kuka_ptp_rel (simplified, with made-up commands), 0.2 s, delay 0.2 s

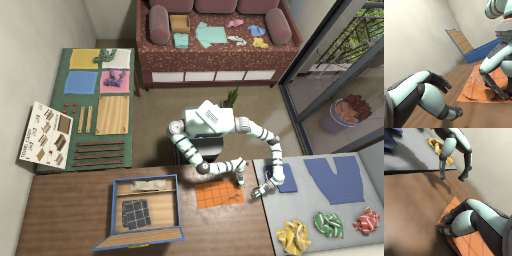R joints 100 -9 -88 72 76 -100 134, 423 230 13, 2 0 -100, 100 10 2, 0, tips 12 32 105, 18 43 106, 3 42 105. L joints 20 66 -9 93 145 -61 -34, 506 306 66, 4 -58 -81, -67 59 -46, 44, tips 13 -11 105, 18 -68 105, 3 -68 105. Torso joints 162. Base. Camera 722 -301 1580, -44 13 -89, 11 99 9

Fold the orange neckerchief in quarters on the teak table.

R: PTP_REL {A1 0.34, A2 0.29, A3 0.06, A4 0.62, A5 0.06, A6 -0.56, A7 0.49}
L: PTP_REL {A1 -0.03, A2 0.02, A3 0.01, A4 0.07, A5 -0.03, A6 0.05, A7 0.02}
L: GRIP(44.4)
